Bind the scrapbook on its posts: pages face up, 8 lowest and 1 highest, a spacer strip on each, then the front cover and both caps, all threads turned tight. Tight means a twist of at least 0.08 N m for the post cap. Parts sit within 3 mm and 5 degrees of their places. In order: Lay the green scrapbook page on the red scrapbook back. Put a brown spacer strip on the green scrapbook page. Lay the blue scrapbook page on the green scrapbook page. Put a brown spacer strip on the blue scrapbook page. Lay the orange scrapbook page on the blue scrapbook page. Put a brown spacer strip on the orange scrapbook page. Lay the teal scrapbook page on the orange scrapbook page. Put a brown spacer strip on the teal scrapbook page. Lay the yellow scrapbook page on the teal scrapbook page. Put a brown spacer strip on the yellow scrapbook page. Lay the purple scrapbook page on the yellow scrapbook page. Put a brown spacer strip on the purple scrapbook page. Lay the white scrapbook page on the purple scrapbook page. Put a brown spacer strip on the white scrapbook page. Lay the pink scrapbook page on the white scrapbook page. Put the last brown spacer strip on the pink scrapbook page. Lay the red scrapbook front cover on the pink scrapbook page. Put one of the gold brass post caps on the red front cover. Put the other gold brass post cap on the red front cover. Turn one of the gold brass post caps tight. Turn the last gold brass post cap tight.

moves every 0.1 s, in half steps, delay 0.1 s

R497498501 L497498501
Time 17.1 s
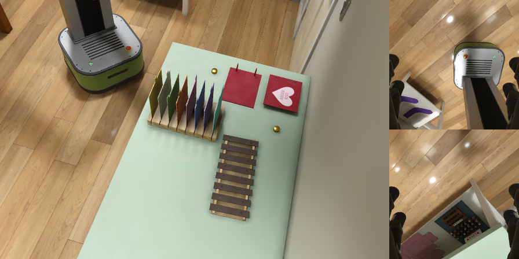C559 R426757570500600500584500554126t518426647i518574647m482574647r482426647e364709614 L477749621500600500416500446126t518574647i518426647m482426647r482574647e430710678

Lt500502499i500498499m500498499r500502499
Lt500510495i500490495m500490495r500510495
L499500502t500519488i500480489m500480489r500520489
R499500502 Lt500523483i500476484m500476484r500524484
Lt500518485i500481486m500481486r500519486
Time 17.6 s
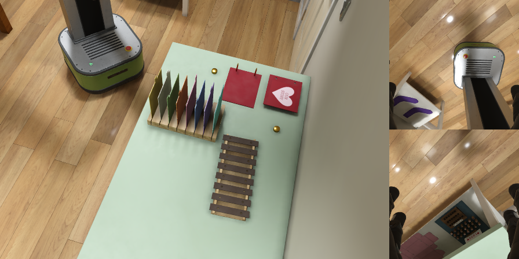C559 R426757570500600500584500554126t518426647i518574647m482574647r482426647e364709614 L477749621500600500416500446126t518588639i518413640m482413640r482587640e430710678

Lt500509491
Lt500503497
hold
hold
R492496516500496500500t500506500i500494500m500494500r500506500 L505494487501500498500
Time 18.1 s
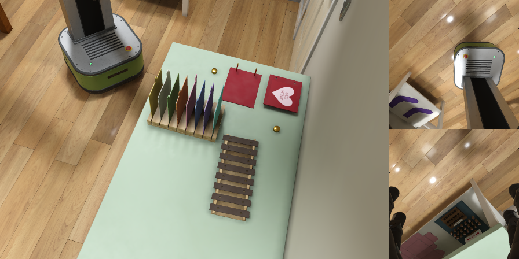C559 R426757570500600500584500554126t518426647i518574647m482574647r482426647e364709614 L477749621500600500416500446126t518601627i518400630m482400630r482600630e430710677

R485492541500492500500t500512500i500489500m500489500r500511500 L518488464503502497500
R477488568500486500500t500511500i500489500m500489500r500511500 L534486442506502496500
R471486589500480500500t500509499i500490499m500490499r500510499 L551486427504502495500
R474488576500482500500t500506500i500489500m500489500r500511500 L551486438499500497500
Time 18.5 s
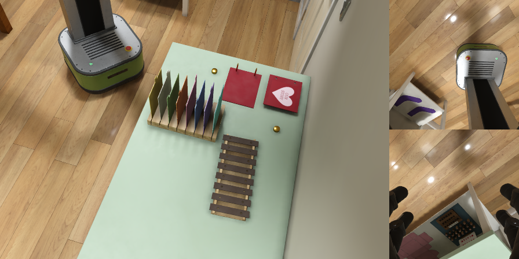C559 R422755581500600500580500560108t518438647i518562647m482562647r482438647e359709619 L483747612502600504415503447126t518601627i518400630m482400630r482600630e435708670

R484492543t500505500i500489500m500489500r500511500e478506518 L537490465493498502500e532488467
R492496521502496501500t500505500i500488500m500488500r500512500 L520496486492498504500
Rt500507500i500489500m500489500r500511500 L507496498
Rt500508500i500489500m500489500r500511500
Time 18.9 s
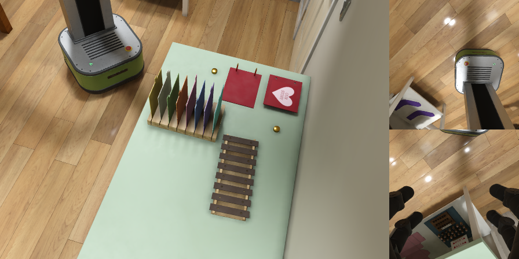C559 R419753589500600500575500566087t518445647i518549647m482549647r482451647e353710624 L490746604500600501416500446126t518601627i518400630m482400630r482600630e443705661

Rt500508500i500488500m500488500r500512500 L499498502498500499500
Rt500508500i500488500m500488500r500512500
Rt500509500i500488500m500488500r500512500
Rt500509500i500488500m500488500r500512500
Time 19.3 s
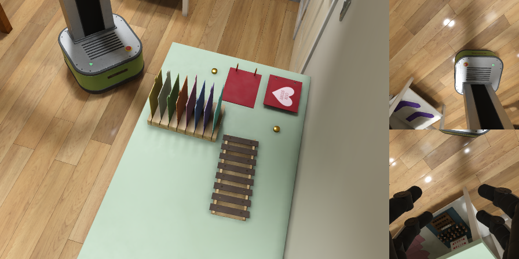C559 R419754589500600500575500566063t518455647i518535647m482535647r482465647e353710624 L490746604500600500416500446126t518601627i518400630m482400630r482600630e443705662

Rt500511500i500488500m500488500r500512500
Rt500512500i500487500m500487500r500513500 L497498503
R497498503t500512500i500488500m500488500r500512500
Rt500512500i500494500m500494500r500506500 L497498503
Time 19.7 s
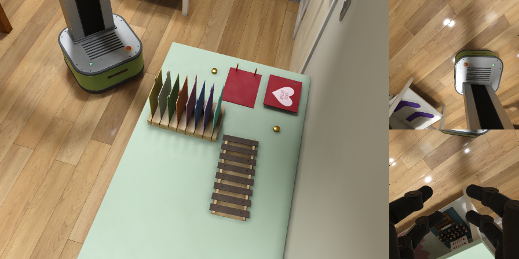C559 R419754589500600500575500566035t518469647i518521647m482521647r482479647e353710624 L490745604500600500416500446126t518601627i518400630m482400630r482600630e443705662

Rt500513500i500496500m500496500r500504500
Rt500504500i500497499m500497499r500503499
Rt500507497i500486495m500486495r500514495
Rt500504500i500499500m500499500r500501500 B503499500
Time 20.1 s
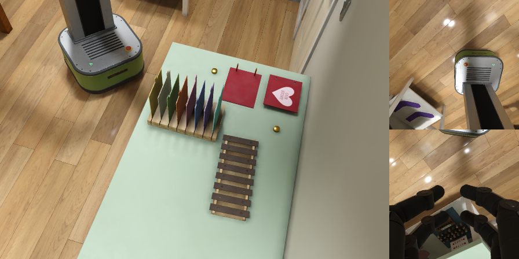C559 R419753589500600500575500566017t518481647i518514646m482514646r482486646e353710624 L490745605500600500416500446126t518601627i518400630m482400630r482600630e443705662

Rt500507498i500493497m500493497r500507497 B508497501
Rt500498501i500506502m500506502r500494502 B515496502
Rt500500501 B522494502
L500502494 B529492502
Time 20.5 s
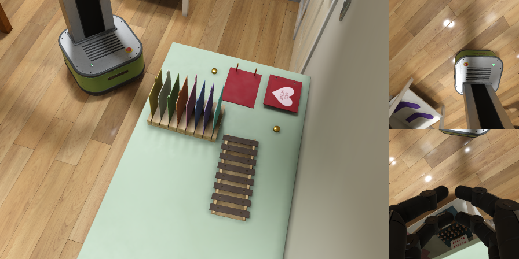C559 R421753586500600500575500566009t518485646i518510645m482510645r482490645e354710620 L491745601500600500416500446126t518601627i518400630m482400630r482600630e444705659

B535490503
B539488504
B543487504
R498500499 B548486504
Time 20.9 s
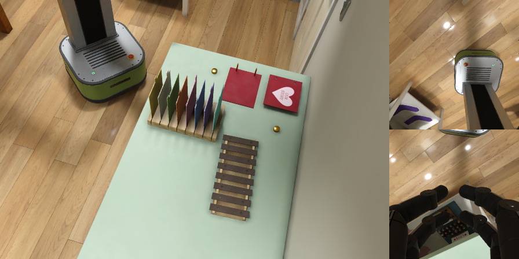C559 R426753570500600500574500567012t518486647i518514646m482514646r482486646e359710606 L497746586500600500416500445126t518601627i518400630m482400630r482600630e448705645

B552485505
B554484505
B556484505
B558483505
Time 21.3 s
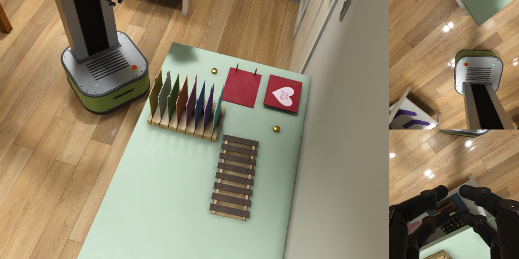C559 R435753547500600500574500568012t518486647i518514646m482514646r482486646e366710583 L504745565500600500417500444126t518601627i518400630m482400630r482600630e455705623

B559483506
B559483506
B558483505
B557483505
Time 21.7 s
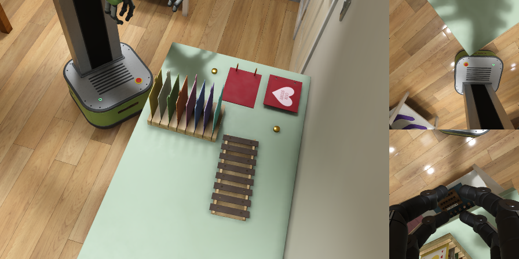C559 R444754522500600500572500569012t518486647i518514646m482514646r482486646e376710557 L514746541500600500418500443126t518601627i518400630m482400630r482600630e464705599

B554484505
B551485505
B547487504
B543488504
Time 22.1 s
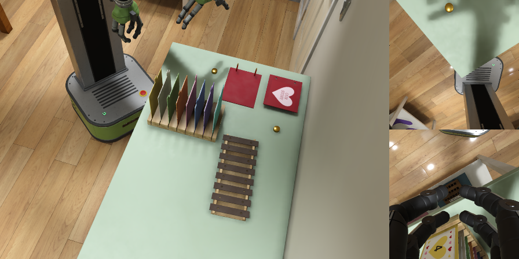C559 R454754500500600500571500570012t518486647i518514646m482514646r482486646e384710534 L523746519500600500419500441126t518601627i518400630m482400630r482600630e472705577

B538489504
B533490503
B527492502
B521494502
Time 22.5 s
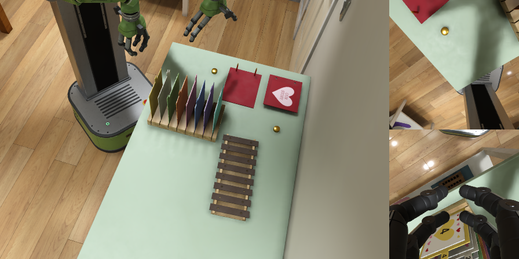C559 R460754485500600500571500571012t518486647i518514646m482514646r482486646e391710517 L529746505500600500420500441126t518601627i518400630m482400630r482600630e478705561

B514496502
B508498501
hold
hold
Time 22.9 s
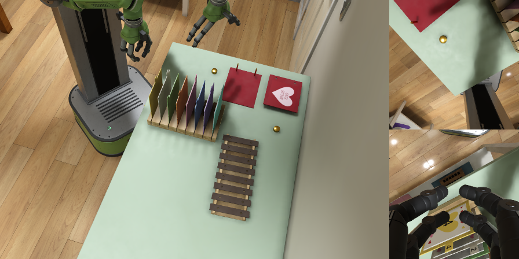C559 R462754480500600500570500571012t518486647i518514646m482514646r482486646e393710510 L531746500500600500420500440126t518601627i518400630m482400630r482600630e480705555

hold
hold
hold
hold
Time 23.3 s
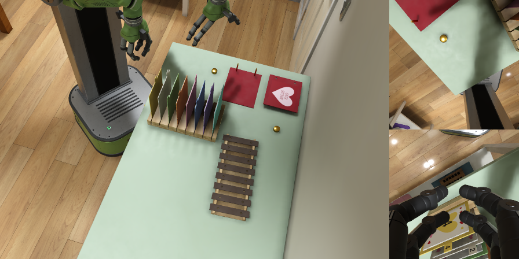C559 R462753481500600500570500571012t518486647i518514646m482514646r482486646e394710510 L531745501500600500420500440126t518601627i518400630m482400630r482600630e480705554

R498506499e500508500 L498506499e500508500
R497520503e500520500 L497518503e500520500
R497534503e500534500 L496534505e500534500
R497546503e500544500 L499546504e500544500
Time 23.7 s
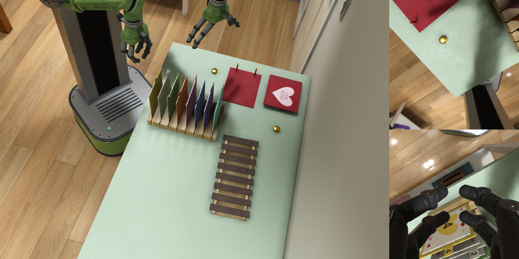C559 R462757480500600500570500571012t518486647i518514646m482514646r482486646e394712510 L531749501500600500420500440126t518601627i518400630m482400630r482600630e480707554

R499552502e500550500 L500552500e501550498
R500548500e500548500 L498548499e501548498
R498544499e501544498 L498542499e500546500
R497544501e500546500 L497544501e500546500
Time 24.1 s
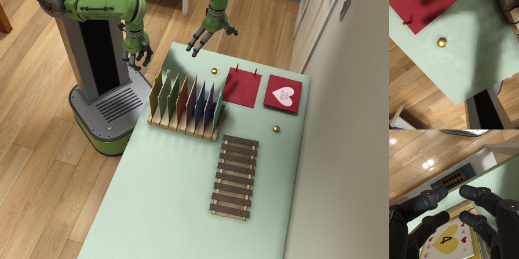C559 R463768480500600500570500571012t518486647i518514646m482514646r482486646e394722510 L531760501500600500420500440126t518601627i518400630m482400630r482600630e480717554

R497544501e500546500 L497544501e500546500
R499542502e503544499 L497542503e500544500
R497538501e503542499 L497536501e501540498
R497528501e503534499 L499528502e503534499
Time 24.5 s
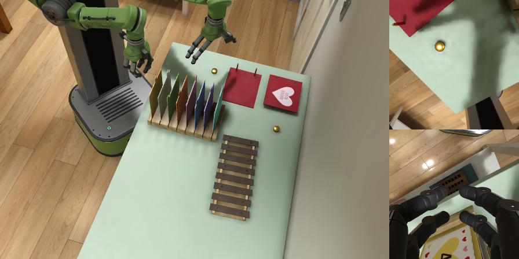C559 R462778480500600500570500571012t518486647i518514646m482514646r482486646e394732510 L531770501500600500420500440126t518601627i518400630m482400630r482600630e480727555

Re503518499 L500512500e503518499
R499502502
L497498501
hold
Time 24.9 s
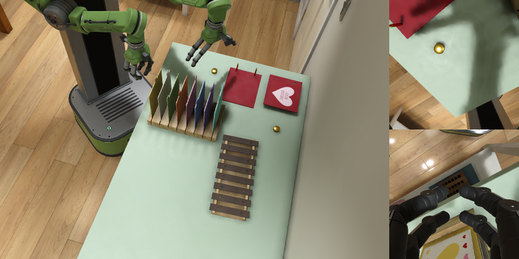C559 R462780480500600500570500571012t518486647i518514646m482514646r482486646e394737510 L532772501500600500420500440126t518601627i518400630m482400630r482600630e481732554

hold
R480512469486492510500
R458524431468482518500
R438528391449472528500
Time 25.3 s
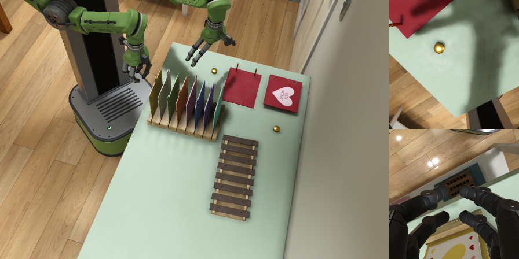C559 R460782475495600492567509574012t518486647i518514646m482514646r482486646e394737510 L531772501500600500420500440126t518601627i518400630m482400630r482600630e481732554

R425522363434462539500
R427498353429454548500
R443468355428452550500
R467438366427450552500
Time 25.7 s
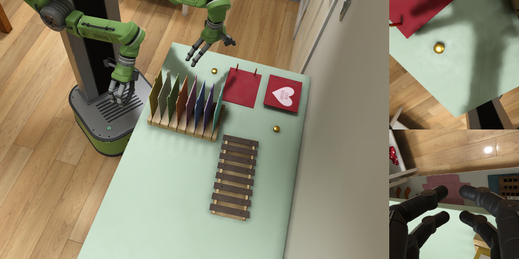C559 R445783444478581445534559573012t518486647i518514646m482514646r482486646e390740511 L531772501500600500420500440126t518601627i518400630m482400630r482600630e481732554

R489414381428446554500
R514394399430446555500
R537380418432446556500
R562370438432446558500
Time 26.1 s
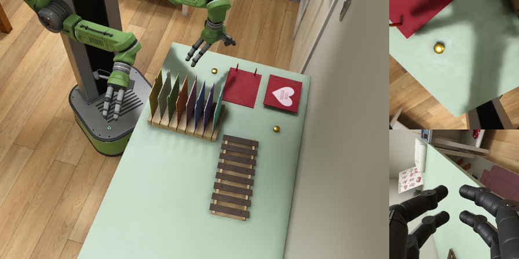C559 R445763418485534407480591536012t518486647i518514646m482514646r482486646e386743513 L531772501500600500420500440126t518601627i518400630m482400630r482600630e481732554

R583364456433446560500
R600366478435446561500
R614372498435446561500
R623384514436446562500
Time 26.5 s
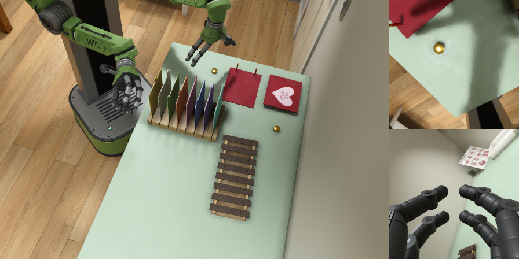C559 R465733410519487403438575477012t518486647i518514646m482514646r482486646e387745512 L531772501500600500420500440126t518601627i518400630m482400630r482600630e481732554

R629396527439448565500
R627414537443450568500
R621436543448450570500
R608458542453452574500
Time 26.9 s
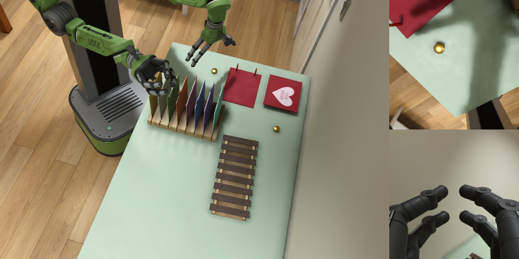C559 R494712417563470429431521430012t518486647i518514646m482514646r482486646e392742508 L531772501500600500420500440126t518601627i518400630m482400630r482600630e481732554

R595478544458456574500e531440469
R575500541463460576500e534464466
R556520532469464578500e541480458
R536534528475466578500e543482458
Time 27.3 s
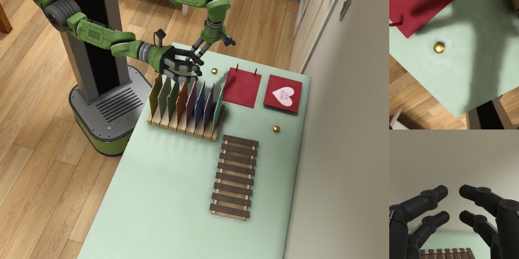C559 R514710426591496459460465415012t518486647i518514646m482514646r482486646e399731501 L531772501500600500420500440126t518601627i518400630m482400630r482600630e480732554

R521546529480468578500e548486456 Le501500498
R504552536483468579500
R489558541484466582500
R475562550486462582500
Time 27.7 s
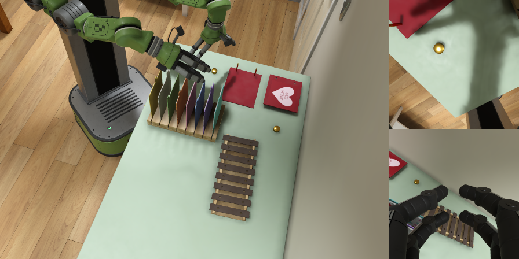C559 R518723434587545478509443419012t518486647i518514646m482514646r482486646e408727493 L531772501500600500420500440126t518601627i518400630m482400630r482600630e480732554

R464566561488458585500
R454566571488452585500
R451564575488446583500
R450560577490440579500
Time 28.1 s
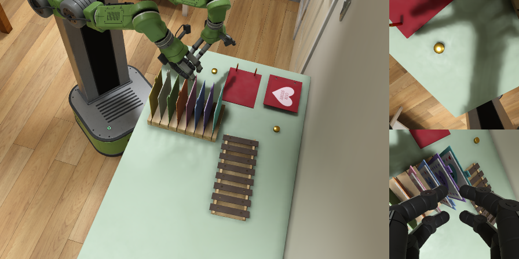C559 R509738447549587493566458438012t518486647i518514646m482514646r482486646e417714491 L531772501500600500420500440126t518601627i518400630m482400630r482600630e480732554

R451552574492440572500
R465536555496454552500
R477518534500472530500
R487508517501488513500
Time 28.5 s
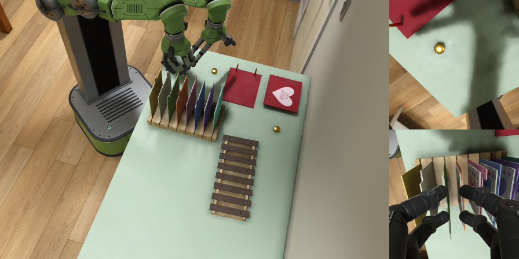C559 R500748460508600498595492470012t518486647i518514646m482514646r482486646e426706493 L532772501500600500420500440126t518601627i518400630m482400630r482600630e480732554

R494502504500496504500
hold
hold
R497512503
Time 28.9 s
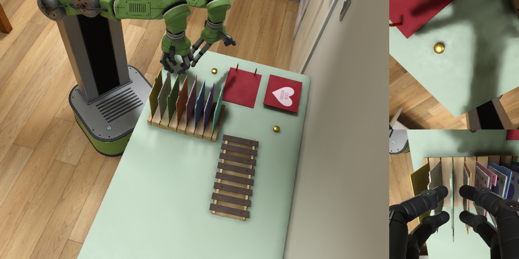C559 R499749461504600499596496474012t518486647i518514646m482514646r482486646e428705494 L531772501500600500420500440126t518601627i518400630m482400630r482600630e480732554

R494526504500502500500
R492538504
R495546502
R497548501
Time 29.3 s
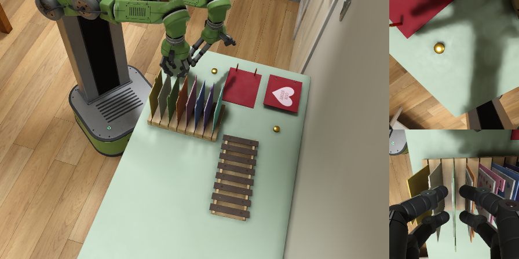C559 R498755462504600499596496473012t518486647i518514646m482514646r482486646e427708494 L531772501500600500420500440126t518601627i518400630m482400630r482600630e480732554

R500544500500500500500
R503534499501500503500
R506524500502500505500
R507514498502500507500
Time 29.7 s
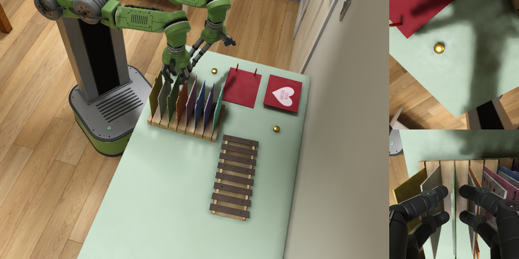C559 R499764462502600500596498473012t518486647i518514646m482514646r482486646e427712494 L531772501500600500420500440126t518601627i518400630m482400630r482600630e480732554

R504510500
R500504500499500502500
hold
hold
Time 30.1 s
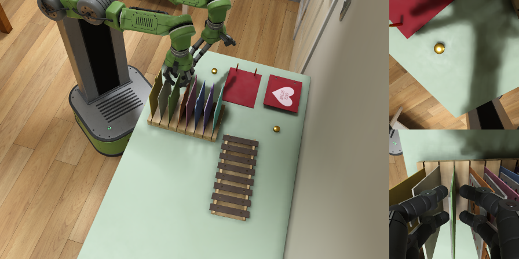C559 R500766462499600500596501473012t518486647i518514646m482514646r482486646e430712493 L532772501500600500420500440126t518601627i518400630m482400630r482600630e480732554

Rt500503500i500498500m500498500r500502500
R498498499t500505500i500495500m500495500r500505500
Rt500505500
Rt500505500i500495500m500495500r500505500
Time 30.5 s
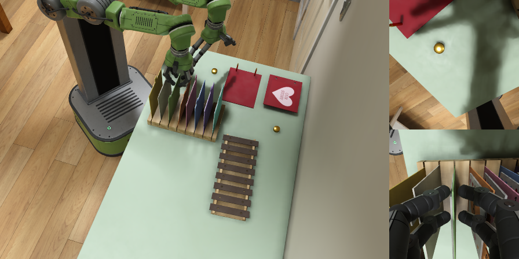C559 R500766461499600500596501473006t518489647i518512647m482512647r482488647e431712493 L531772501500600500420500440126t518601627i518400630m482400630r482600630e480732554

Rt500505500i500495500m500495500r500505500
Rt500501500i500498500m500499500r500502500
Rt500509495i500487493m500487493r500513493
Rt500518489i500474484m500474484r500526484
Rt500525485i500466477m500465477r500534477
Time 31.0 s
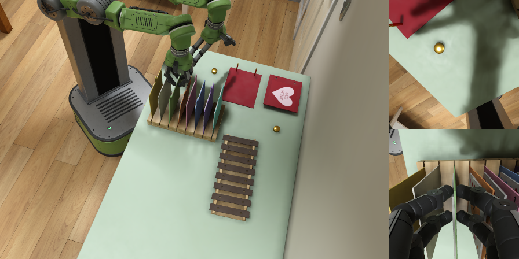C559 R500766461499600500596501473000t518492647i518508647m482509647r482492647e431712493 L531772501500600500420500440126t518601627i518400630m482400630r482600630e480732554

Rt499522486m500467478
Ri500468479
Rt499521487
hold
R497496501 L502498501501502498500t500497502i500503502m500503502r500497502
R497490501 L529496502504514484500t500491507i500510506m500510506r500490506
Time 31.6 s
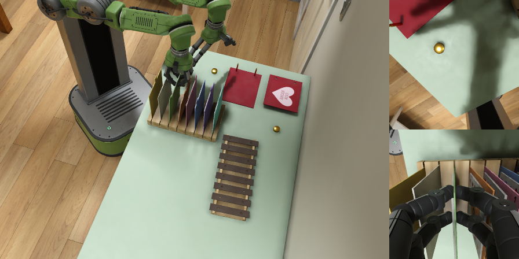C559 R500766461499600500596501473000t519495645i518507645m482507645r482493646e431712493 L532772501500600500420500440126t518601627i518400630m482400630r482600630e480732554

R497480501e503498497 L564494507511526466500t500488509i500513508m500513508r500487508e504502495
R497462497 L607486510518540447500t500488509i500511507m500511507r500489507
R496446488 L641476510523552432500t500498502i500503502m500503502r500497502
R487450461 L657462509526554424500t500490505i500516507m500516507r500484507
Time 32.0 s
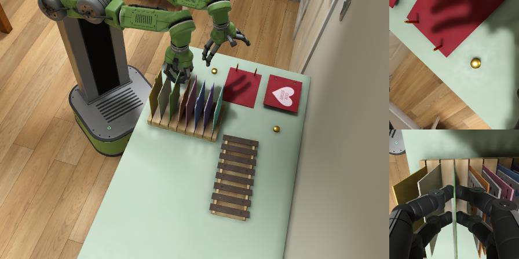C559 R500760461499600500596501473000t519495645i518507645m482507645r482493646e431710493 L551770502530595506412530462126t518588637i518412638m482412638r482588638e481733553

R480464435 L656450511529550421500t500499501i500502501m500502501r500498501
R473476417 L646438510533546423500t500497502i500508504m500508504r500492504
R470480408 L634430507535546423500t500490505i500519507m500519507r500481507
R469484405 L620428504539546425500t500501499i500497499m500497499r500503499
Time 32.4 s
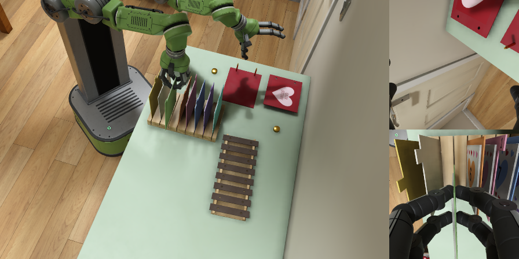C559 R496753446499600501596501473000t519495645i518507645m482507645r482493646e431705486 L586758505577563505437577505126t518585639i518420642m482420642r482580642e483739553

R470480408 L602426502540544427500t500503499i500491496m500490496r500510496
R477470419496504499500 L579430495541546430500i500486494m500486494r500514494
R487452433493508497500e514504458 L560438488544548433500e504510523
R505422463487514495500e517492477 L537452482545548438500
